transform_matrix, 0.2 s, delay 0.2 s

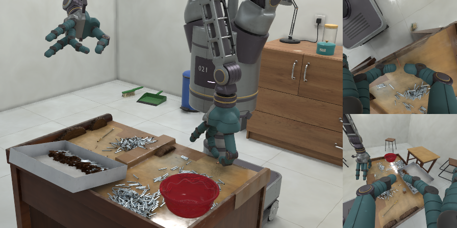R 691 -218 389, 43 82 -38, 89 -45 6, 21, tips 0 -27 232, 37 165 206, 0 23 234, -37 165 206. L 538 319 16, -3 -4 -100, 49 87 -4, 22, tips 0 27 208, 37 -164 206, 0 -23 210, -37 -164 206. Camera 1824 1072 757, -74 -57 -35, -62 78 3
right matrix: 0.121 0.893 0.433 0.691 0.367 -0.445 0.816 -0.218 0.922 0.060 -0.382 0.389; gripper: 0.021; thumb: 0.000 -0.027 0.232; index: 0.037 0.165 0.206; middle: 0.000 0.023 0.234; ring: -0.037 0.165 0.206
left matrix: -0.871 0.491 -0.027 0.538 0.492 0.870 -0.037 0.319 0.005 -0.045 -0.999 0.016; gripper: 0.022; thumb: 0.000 0.027 0.208; index: 0.037 -0.164 0.206; middle: 0.000 -0.023 0.210; ring: -0.037 -0.164 0.206

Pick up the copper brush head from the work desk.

right matrix: 0.120 0.893 0.434 0.691 0.369 -0.446 0.816 -0.217 0.922 0.062 -0.383 0.389; gripper: 0.022; thumb: 0.000 -0.026 0.232; index: 0.037 0.164 0.206; middle: 0.000 0.024 0.234; ring: -0.037 0.164 0.206
left matrix: -0.871 0.491 -0.027 0.538 0.491 0.870 -0.037 0.320 0.005 -0.045 -0.999 0.011; thumb: 0.000 0.027 0.207; index: 0.037 -0.164 0.207; middle: 0.000 -0.023 0.211
